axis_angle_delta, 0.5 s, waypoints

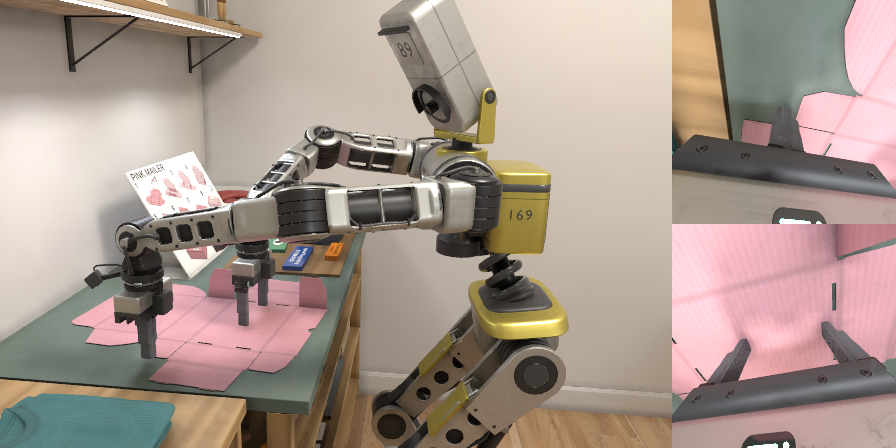R 463 59 15, 1 0 -100, -17 -98 0, 99. L 605 282 25, 0 0 -100, -18 -98 0, 0. Base. Camera 220 1199 499, 6 -97 -25, -100 -6 1

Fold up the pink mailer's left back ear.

right position: -0.1 -0.1 -0.8; rotation: 0.29 0.96 0.03 0.1; gripper: 10.0
left position: 0.2 -0.3 -1.0; rotation: -0.05 0.06 -1.00 0.6
base: 0.0 0.0 0.0
